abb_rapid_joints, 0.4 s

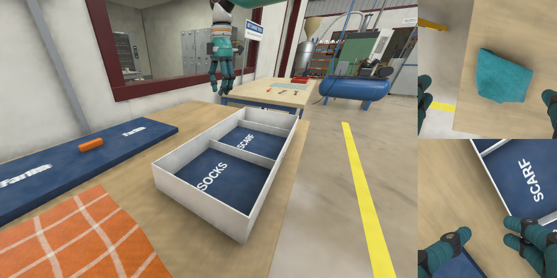R joints 79 76 -70 68 97 -87 -154, 522 -477 168, 0 1 -100, -96 29 0, 37, tips 0 -27 145, 12 27 147, -12 26 147. L joints 36 107 -70 54 -48 70 -119, 227 781 136, 0 -1 -100, 34 -94 1, 126, tips 0 74 145, 12 -73 147, -12 -73 146. Torso joints 483. Base. Head -46 29. Camera 172 -66 265, 61 -63 -48, -72 -70 0
T_ROB_R: MoveAbsJ [78.8,76.0,-69.7,67.5,96.8,-86.9,-154.4], vmax, fine, tool0;
T_ROB_R: g_MoveTo 36.9;
T_ROB_R: Set_thumb [0.0,-27.5,145.2];
T_ROB_R: Set_index [11.5,26.7,146.5];
T_ROB_R: Set_middle [-11.5,26.5,146.7];
T_ROB_L: MoveAbsJ [35.7,107.3,-70.1,53.7,-47.9,69.7,-119.1], vmax, fine, tool0;
T_ROB_L: g_MoveTo 126.1;
T_ROB_L: Set_thumb [0.0,73.8,145.3];
T_ROB_L: Set_index [11.5,-72.9,146.7];
T_ROB_L: Set_middle [-11.5,-73.5,146.3];
Set_torso [482.6];
Set_base [0.0,0.0,0.0];
Set_head [-45.9,28.6];

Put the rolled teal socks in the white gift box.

T_ROB_R: MoveAbsJ [78.8,76.3,-69.7,68.0,96.8,-86.9,-154.2], vmax, fine, tool0;
T_ROB_R: g_MoveTo 37.3;
T_ROB_R: Set_thumb [0.0,-27.9,145.6];
T_ROB_R: Set_index [11.5,26.8,146.6];
T_ROB_R: Set_middle [-11.5,26.6,146.7];
T_ROB_L: MoveAbsJ [35.5,107.4,-70.2,53.6,-47.5,69.6,-119.3], vmax, fine, tool0;
T_ROB_L: Set_thumb [0.0,73.7,145.4];
T_ROB_L: Set_index [11.5,-72.8,146.8];
T_ROB_L: Set_middle [-11.5,-73.5,146.1];
Set_base [11.0,-29.3,-0.3];
